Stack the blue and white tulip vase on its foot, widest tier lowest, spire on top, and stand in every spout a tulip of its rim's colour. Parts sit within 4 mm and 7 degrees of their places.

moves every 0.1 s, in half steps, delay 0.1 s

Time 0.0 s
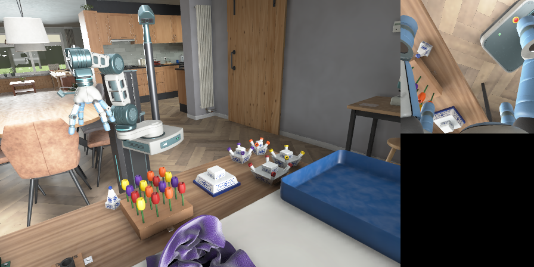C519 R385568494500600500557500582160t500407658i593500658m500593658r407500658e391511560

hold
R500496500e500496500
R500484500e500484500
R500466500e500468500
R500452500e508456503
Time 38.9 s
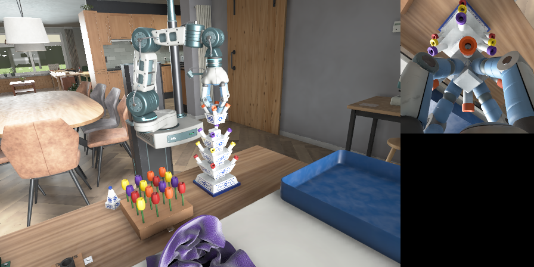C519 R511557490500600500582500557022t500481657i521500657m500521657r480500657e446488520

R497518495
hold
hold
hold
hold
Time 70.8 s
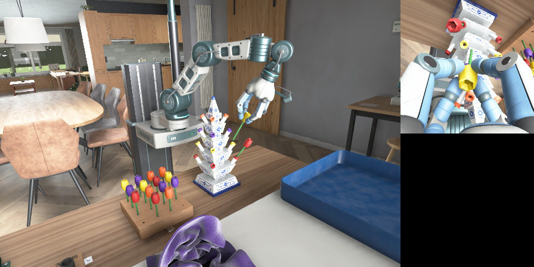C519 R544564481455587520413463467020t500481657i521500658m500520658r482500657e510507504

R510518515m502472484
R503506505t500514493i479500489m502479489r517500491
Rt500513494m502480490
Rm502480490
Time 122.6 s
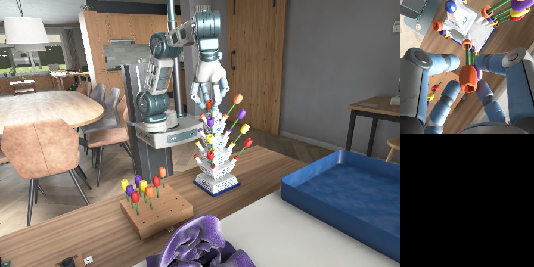C519 R506545466501595531535529411038t500472658i528500657m500529658r472500657e466495501

R498470488491502496500
R485454476482502496500
R468446465477500499500
R456452464479500502500
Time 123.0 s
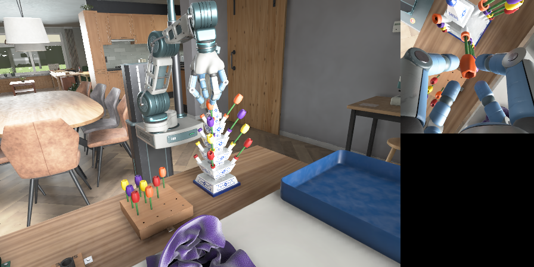C519 R504538462503597523535520409038t500472658i528500657m500529658r472500657e464493502

R455470470484500504500
R466488479491500505500
R484496490495500503500
hold
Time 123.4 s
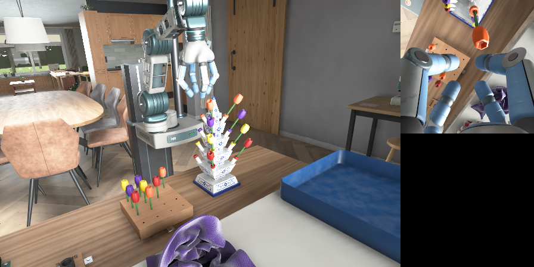C519 R496532456500599513535512407038t500472658i528500657m500529658r472500657e458491504

hold
hold
B499500500
B492500500
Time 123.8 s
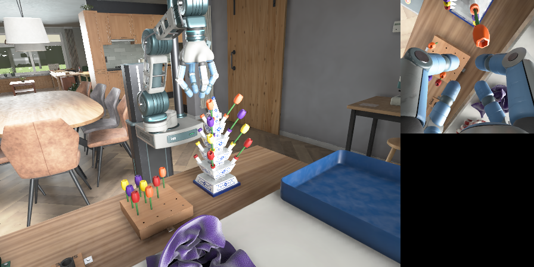C519 R496532456500599512535512407038t500472658i528500657m500529658r472500657e458491505

B478500500
B463500500
B452500499
B445500499
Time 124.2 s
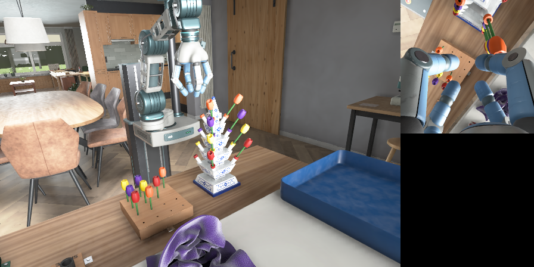C519 R488532468500599513535512407038t500472658i528500657m500529658r472500657e450491516

B443500499
B446500500
B454500500
B465500500
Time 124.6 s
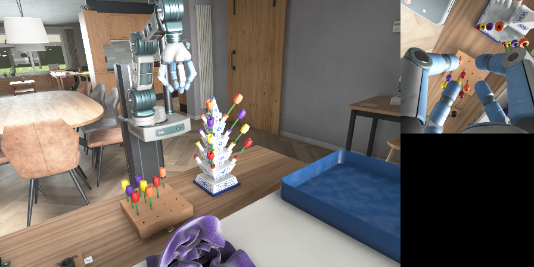C519 R475532488500599512535511407038t500472658i528500657m500529658r472500657e437491535

B480500499
hold
hold
hold
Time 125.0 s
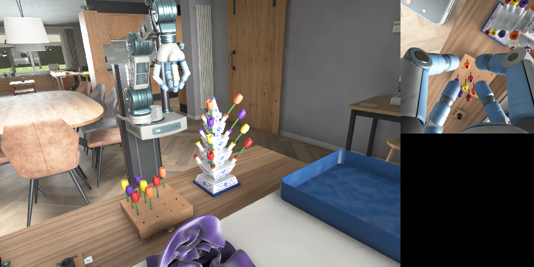C519 R472533491500599512535512407038t500472658i528500657m500529658r472500657e433491539

hold
hold
hold
hold
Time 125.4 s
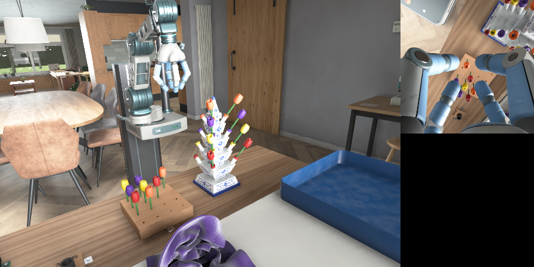C519 R472532491500599512535512407038t500472658i528500657m500529658r472500657e434491539

hold
R493516486498506501500
R486534469496512505500
R476556450494518505500
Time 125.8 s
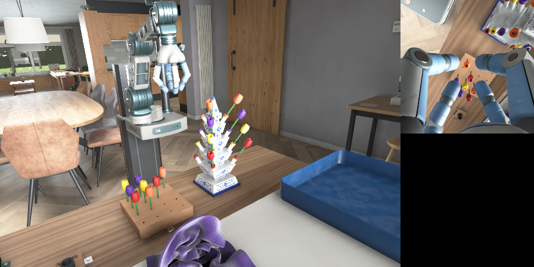C519 R470536488499599511531511406038t500472658i528500657m500529658r472500657e433491539

R473570440492522506500
R470578434491524505500
R468580435491524505500
R470582439492524502500e500506479
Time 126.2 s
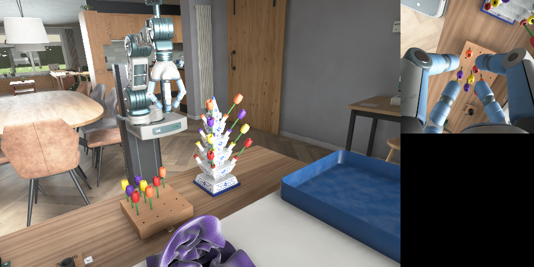C519 R464551475497600507515507401038t500472658i528500657m500529658r472500657e432493534

R474584441494522501500e503506476
R477588447493522499500e500512470
R474590446493522499500e496518466
R472590447495522498500
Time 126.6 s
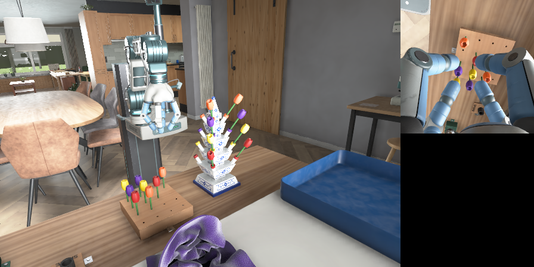C519 R459569464497600503499503400038t500472658i528500657m500529658r472500657e432496527

R476590450495520498500
R479592452495518498500
R480592458495516496500
R486590469496512497500
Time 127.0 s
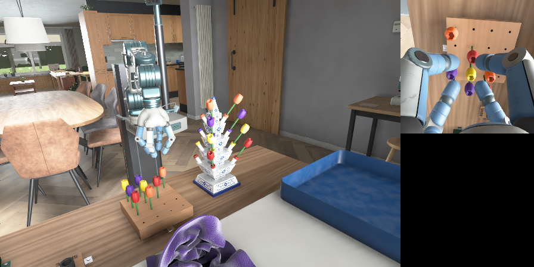C519 R454588454499600501486501401038t500472658i528500657m500529658r472500657e432502518

R490586481496508497500
R495580491
R498574496t500505500i495500500m500495500r504500500
R499562498
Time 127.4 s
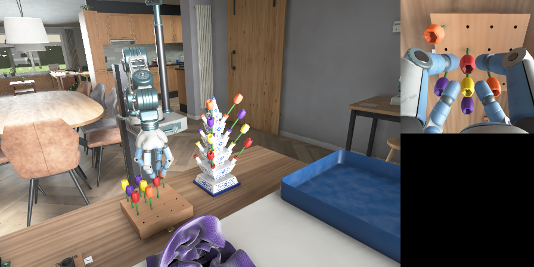C519 R453605451500600500482500402036t500473658i528500657m500528658r472500657e433507512

R500550500t500505500i495500500m500494500r505500500
R500528500t500505500i495500500m500494500r505500500
Rt500505500i495500500m500495500r505500500
Rt500505500i495500500m500494500r505500500
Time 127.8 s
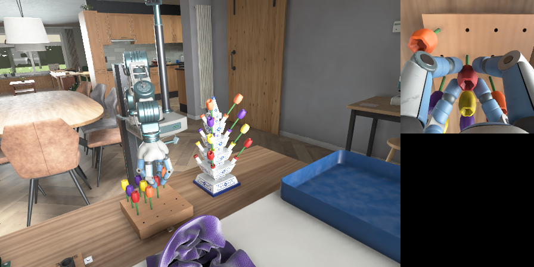C519 R453612451500600500482500402023t500479658i522500658m500522658r478500657e433510510

Rt500501500i499500500m500498500r501500500
Rt500507496i489500495m500488494r510500495
Rt500514492i479500489m500478488r520500489
Rt500519490i473500484m500472483r526500485
R498500501
hold
Rt500517491
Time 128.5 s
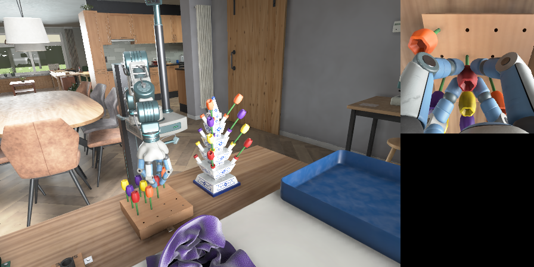C519 R453612451500600500482500402020t500481657i519500657m500520658r480500657e433510510

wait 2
R500494500
R500484500
R500470500
R500456500
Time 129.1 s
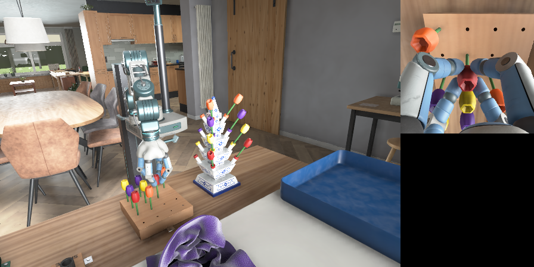C519 R453609451500600500482500402020t500481657i519500657m500520658r480500657e433508511

R500432500
R501410502
R503400514e487468536
R506402529e487466543
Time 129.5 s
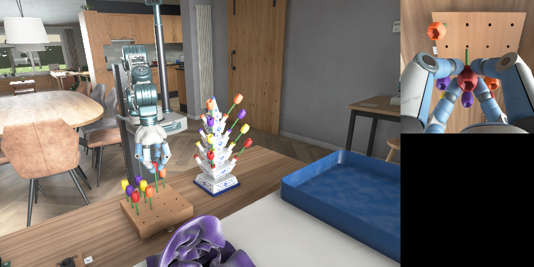C519 R453592452500600499482499402020t500481657i519500657m500520658r480500657e431503517

R510410549499498503500e488458558
R513418568497498504500e489452574
R516430586496496502500
R518438594496496502500
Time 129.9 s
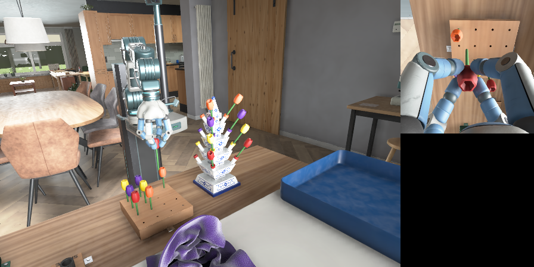C519 R455575465499600497484497401020t500481657i519500657m500520658r480500657e428493532

R520444598496496505500
R525448600496496505500
R534454600494496505500
R540458598492494506500
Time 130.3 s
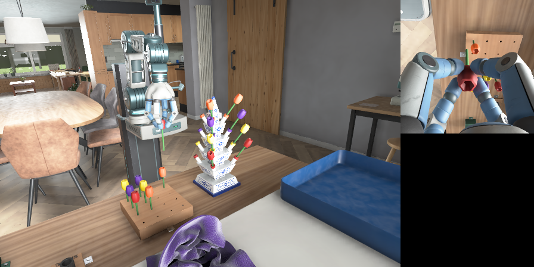C519 R460564485497600492487492401020t500481657i519500657m500520658r480500657e424487550

R549464598491494505500
R557470599489494506500
R565480594488492507500
R574490590486492507500
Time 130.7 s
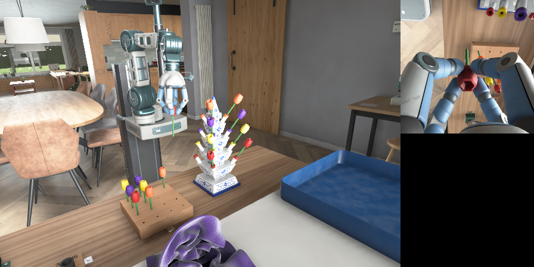C519 R470558503494599485491484402020t500481657i519500657m500520658r480500657e422487559

R584504582484492508500
R589516575482492509500
R593528564480490508500
R594538554479490507500
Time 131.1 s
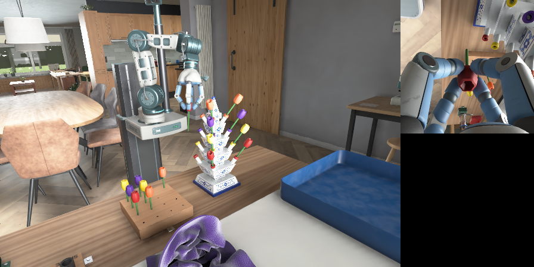C519 R489560520490595470499470405020t500481657i519500657m500520658r480500657e434487561

R593550544480490506500
R592558533480490504500
R591564527479490502500
R585564521479490502500
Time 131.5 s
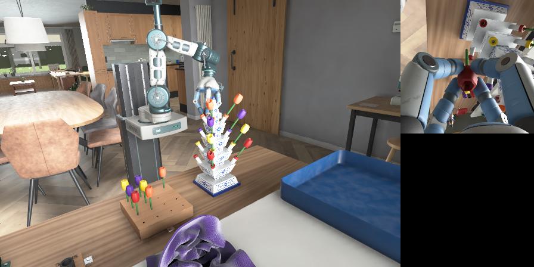C519 R508571527489589455507456411019t500481657i519500657m500520658r480500657e455487565

R561560509485492501500e575520515
R533550494491494500500
R510530488
hold
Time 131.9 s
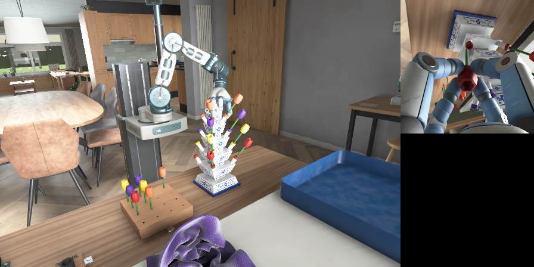C519 R517581527489585448511449415019t500481657i519500657m500520658r480500657e467491567

hold
hold
hold
hold
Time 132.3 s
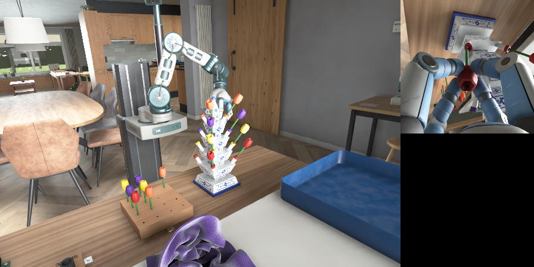C519 R517581527490585448511449415019t500481657i519500657m500520658r480500657e467491567

hold
R501498497
hold
hold
hold
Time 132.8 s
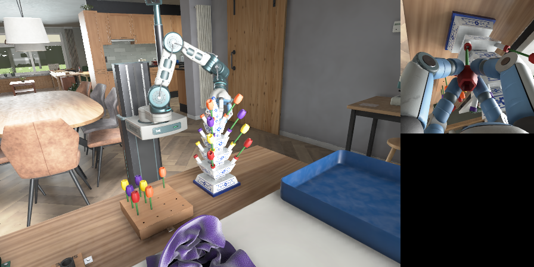C519 R517581527490585448511449415019t500481657i519500657m500520658r480500657e467491567

R500508496
R501516488
R499526480
R496532480
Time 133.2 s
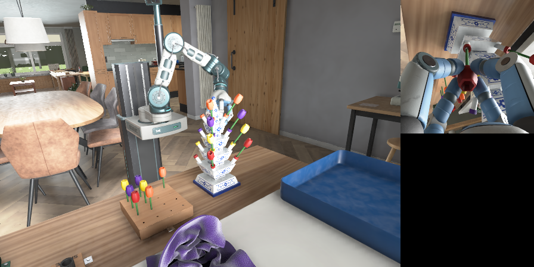C519 R517584525490585448511449415019t500481657i519500657m500520658r480500657e468491566

R494534480499500498500
R493530483
R496520488
hold
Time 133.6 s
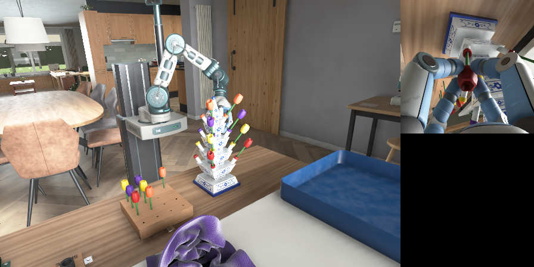C519 R516590521490585447510448415019t500481657i519500657m500520658r480500657e470493564

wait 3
Rt500508496i486500493m500485493r513500494
Rt500499500i501500500m500499500r501500500
R501498502t500498500i502500500m500502500r498500500
Rt500496500i504500500m500504500r496500500
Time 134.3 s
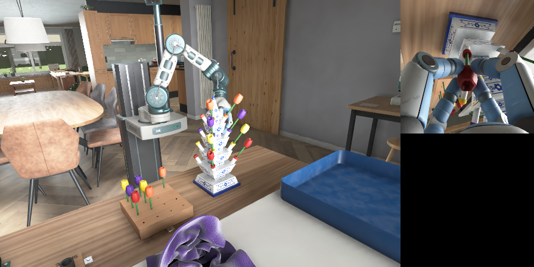C519 R516590521491585448510448415023t500479657i521500658m500521658r479500657e470493564

Rt500493499i507500499m500508499r492500499
Rt500493500i507500500r492500500
Rt500496500i504500500r496500500
Rm500501500
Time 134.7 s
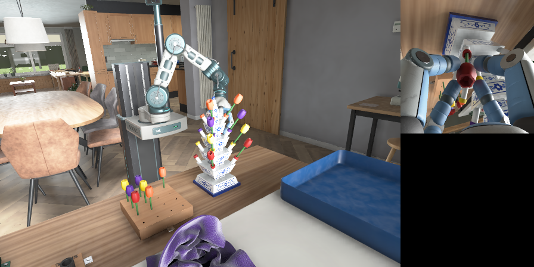C519 R517590522491585448510448415037t500472657i528500657m500528657r472500657e470493565

hold
R498498501
R500486509
R503468519
R488452524503502501500
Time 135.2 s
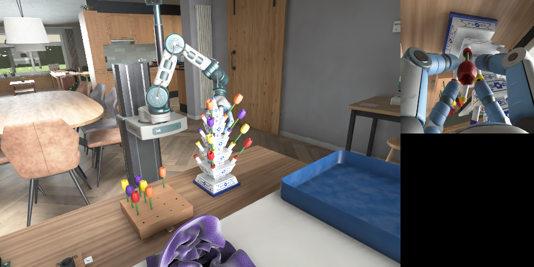C519 R517587523491585448510448415038t500472657i528500657m500528658r471500657e468492565

R457446521508504503500
R422452507514508504500
R399464492517512507500
R389478477519514506500
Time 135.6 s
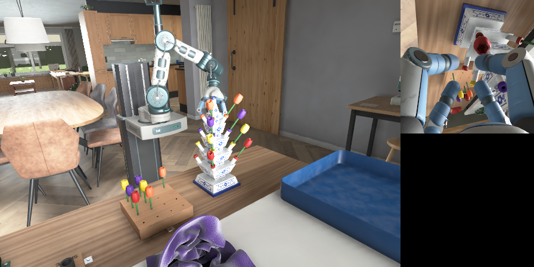C519 R503577526487588455507456411038t500472657i528500657m500528658r471500657e453488563

R387486467519514506500
R390490454520512503500
R394496445519512501500
R400500435518512500500
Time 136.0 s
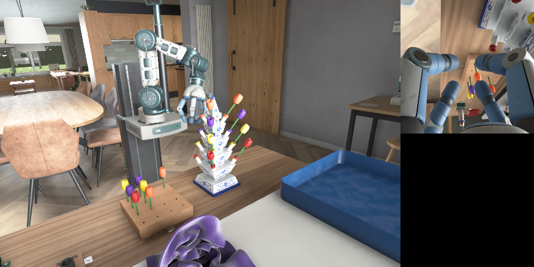C519 R481575517482593469500468405038t500472657i528500657m500528658r471500657e433487559

R407506427515510499500
R418510417514508497500
R427516409512508496500
R435518403509508495500
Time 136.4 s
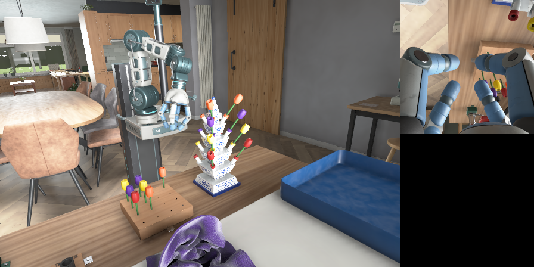C519 R463578501482596480493479402038t500472657i528500657m500528658r471500657e426487556

R442522399509508495500
R448524396509506495500
R456526394506506495500
R464528392503504494500
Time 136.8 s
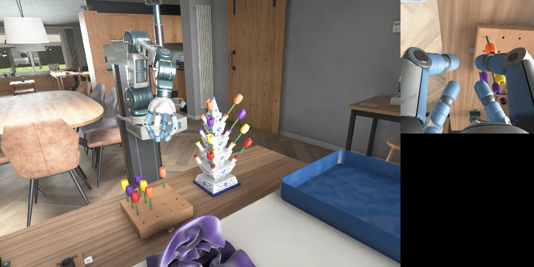C519 R452583480484598488488486402038t500472657i528500657m500528658r471500657e429489544

R470530391503504494500
R475532389503504494500
R477532388502504495500
R481540399502504495500
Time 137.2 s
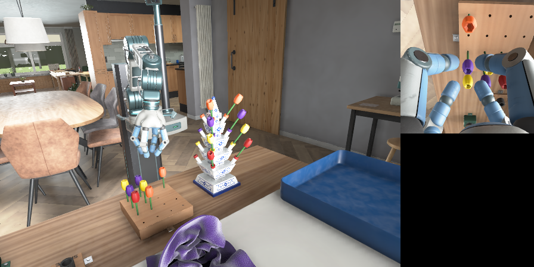C519 R446589457488599492484490402038t500472657i528500657m500528658r471500657e432497525

R486554417
R490568442499502498500
R496576471e499542460
R502574490t500504500i495500500m500495500r504500500
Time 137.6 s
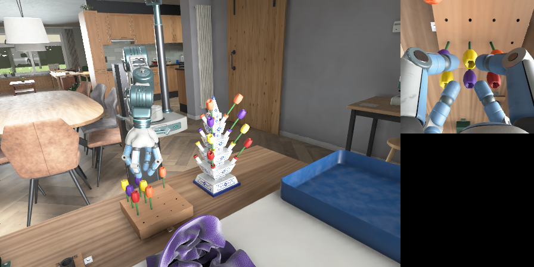C519 R443602444490599494482492402038t500472657i528500657m500528658r471500657e433508512

R501564497
R502544499t500504500i495500500m500495500r504500500
R503522501t500504500i495500500m500495500r504500500
R501504502t500504500i495500500m500495500r504500500
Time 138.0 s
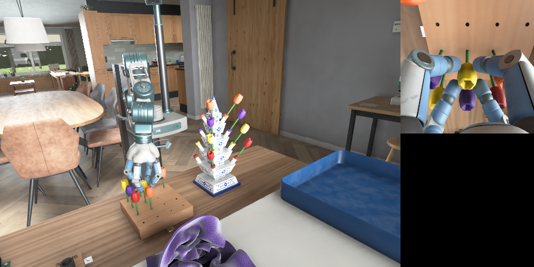C519 R443612444490599493482491402027t500477657i522500657m500523658r476500657e433512509

Rt500504500i495500500m500495500r504500500
Rt500499500i499500500m500499500r501500500
Rt500506497i490500495m500490495r509500496
R500494500t500513494i481500489m500480489r519500490
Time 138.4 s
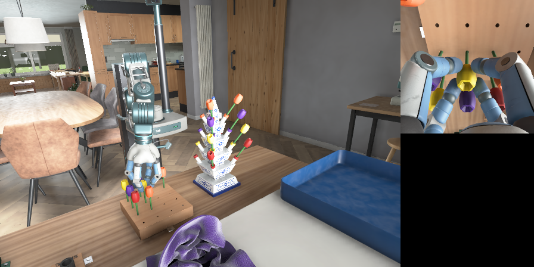C519 R443612444490599493482491402023t500478657i520500658m500520658r478500657e433511509

R500484500t500517491i474500484m500473484r526500485
R500470500i475500485
R500454500
R502430504
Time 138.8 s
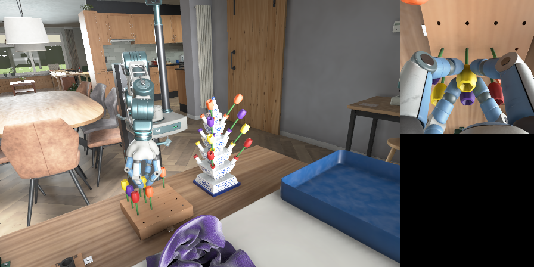C519 R443606444490599493482491402020t500480656i519500657m500519657r479500656e433509511

R503412514
R513426550497498504500
R521452586497496506500
R525470609496494509500
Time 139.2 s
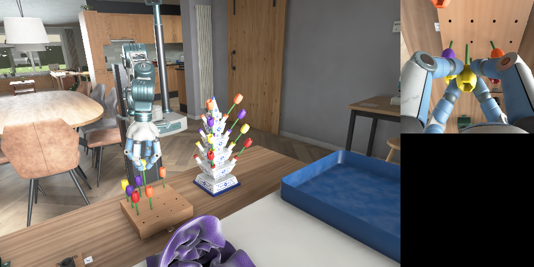C519 R445592453488599491484489402020t500480656i519500657m500519657r479500656e432499522

R526478613496496509500
R528482614494496510500
R533480614494494510500
R539478613493494508500
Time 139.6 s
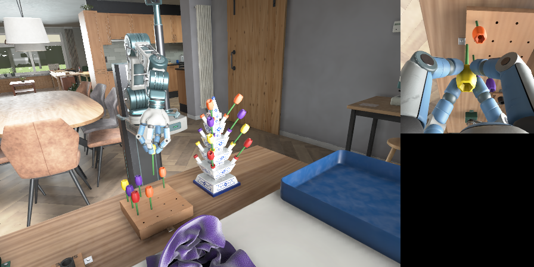C519 R451587477482597485489483402020t500480656i519500657m500519657r479500656e431490541

R546476609493494508500e485482571
R552476604491494509500
R558476601489494508500
R569474597488494507500
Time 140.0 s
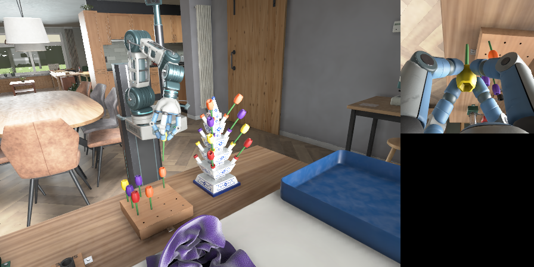C519 R461582498478595476494475403020t500480656i519500657m500519657r479500656e429487554

R577472591488492507500
R583470581488492507500
R588470573485492506500
R595468565482492505500
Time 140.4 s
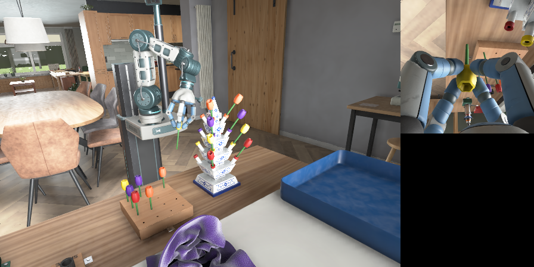C519 R477576515476591465501465406020t500480656i519500657m500519657r479500656e435487559

R601468555481490503500
R606468543482490500500
R608466534481490499500
R610466524480490497500
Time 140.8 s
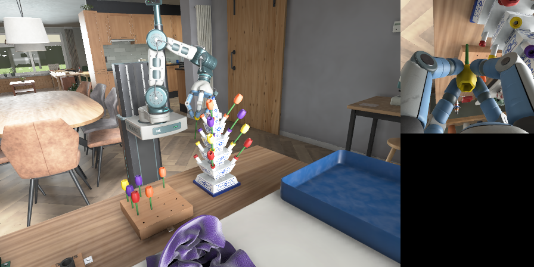C519 R499569524479585452507453412020t500480656i519500657m500519657r479500656e454487564

R607470514480490497500
R581488500483492498500
R553508488488494499500
R523512488
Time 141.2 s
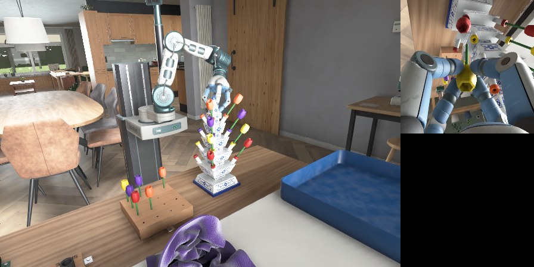C519 R515565526482580443511444418020t500480656i519500657m500519657r479500656e467490570

R508504494
hold
R499500498499500498500
hold
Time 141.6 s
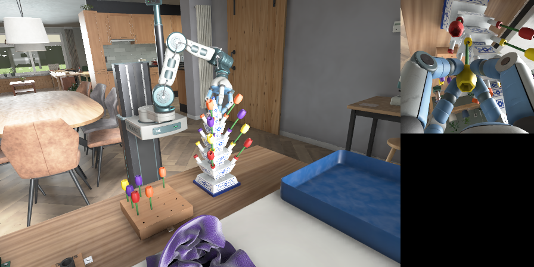C519 R517566524483579442511443419020t500480656i519500657m500519657r479500656e470491570

hold
hold
R499506494
R499516485
R499526480
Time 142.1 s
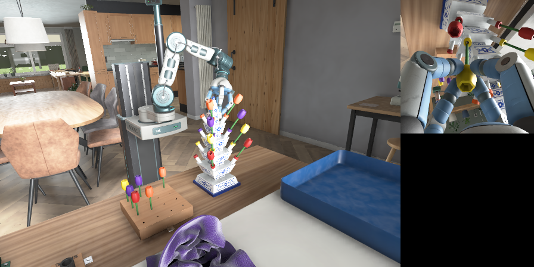C519 R517568523483579441511443419020t500480656i519500657m500519657r479500656e470491569

R496530480
R496532480
R496530480501500502500
R498518488
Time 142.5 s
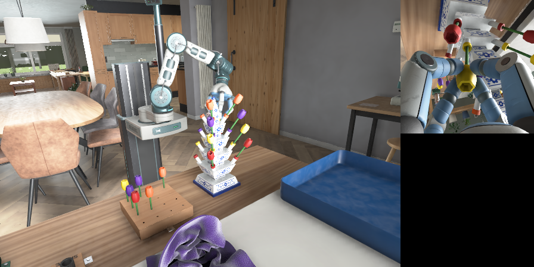C519 R516574518483579442512443419020t500480656i519500657m500519657r479500656e472492567

hold
hold
hold
hold
Rt500508497i487500494m500486493r513500494
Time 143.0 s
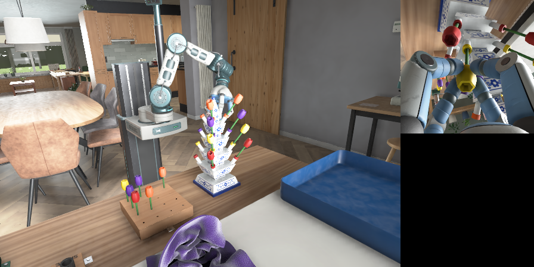C519 R516575518483579442512443419021t500479657i519500657m500519657r479500657e472492567

Rt500499500i500500499m500501500r499500500
Rt500498500i502500500m500502500r498500500
Rt500496500i504500500m500504500r496500500
Rt500494500i507500500m500507500r495500500
Rt500494500i507500500m500507500r494500500
Rt500497500r497500500
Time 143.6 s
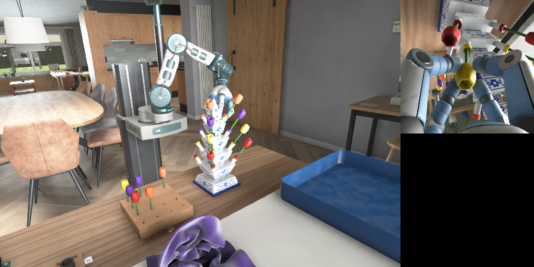C519 R516575518483579442512443419034t500473657i526500657m500526657r473500657e472492567

Rt500499501m500502500
R500498500
R501498502r500500501
R502486508
